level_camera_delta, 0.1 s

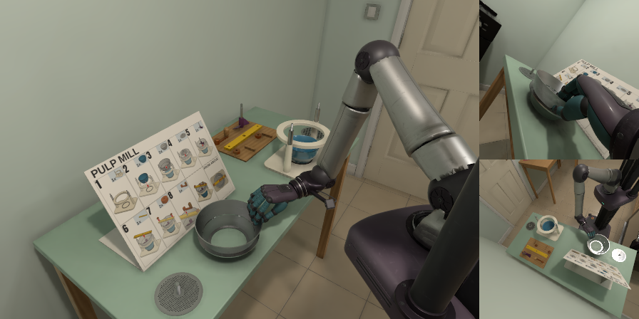R 61 656 663, -58 78 -24, -72 -63 -30, 0, tips 15 37 125, 21 54 126, 4 52 125, -12 54 123, -28 66 109. Base. Camera 719, 1 56 83, 100 -1 0

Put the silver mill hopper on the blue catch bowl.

R500491500500500500499t501512495i499490497m501497498r500497498l500499500 B500500500
